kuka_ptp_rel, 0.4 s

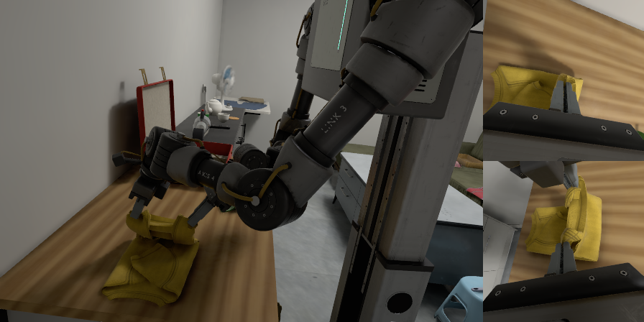R joints 5 10 -72 106 59 -61 2, 391 -18 115, 62 19 -76, 20 -98 -8, 2. L joints 25 -3 -39 79 -31 -76 65, 534 -33 119, 35 -17 -92, -13 -98 13, 4. Torso joints 946. Base. Camera 349 713 520, -8 -95 -31, -99 5 10

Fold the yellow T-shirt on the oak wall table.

R: PTP_REL {A1 0.39, A2 -3.86, A3 2.27, A4 -6.35, A5 -10.25, A6 0.64, A7 6.89}
R: GRIP(3.8)
L: PTP_REL {A1 -3.61, A2 0.05, A3 14.05, A4 -0.44, A5 -9.61, A6 3.07, A7 -4.35}
L: GRIP(0.0)
